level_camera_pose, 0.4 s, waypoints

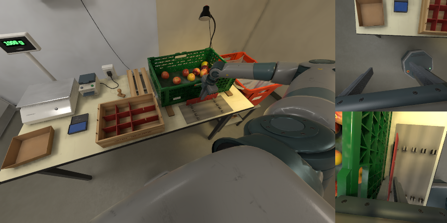R 256 610 577, -5 99 16, 30 17 -94, 15. L -541 332 -28, 0 100 0, 88 0 48, 128. Base. Head -29 54. Camera 681, 0 81 59, 100 0 0
R564653394495599516530517406015 L365583243500600500588500548128 B500500500 E500500

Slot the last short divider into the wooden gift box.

R564653394495599516530517406000
